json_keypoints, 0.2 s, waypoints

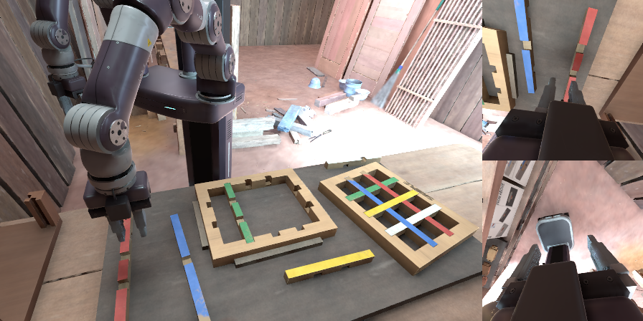R 325 -130 163, 0 0 -100, 0 -100 0, 94. L 535 294 116, 0 1 -100, 72 -70 0, 28. Base. Camera 724 614 520, -73 -35 -58, -46 89 4
{"right": {"points": [325.5, -130.0, 283.3, 325.4, -73.1, 163.2, 325.4, -187.1, 163.3]}, "left": {"points": [534.5, 293.4, 236.2, 551.9, 277.1, 116.2, 517.3, 310.9, 116.3]}, "base": [0.0, 0.0, 0.000]}

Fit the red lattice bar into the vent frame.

{"right": {"points": [325.4, -130.1, 283.2, 325.3, -73.1, 163.2, 325.3, -187.1, 163.2]}, "left": {"points": [552.8, 277.1, 219.1, 571.1, 260.3, 99.2, 536.2, 293.8, 99.0]}}
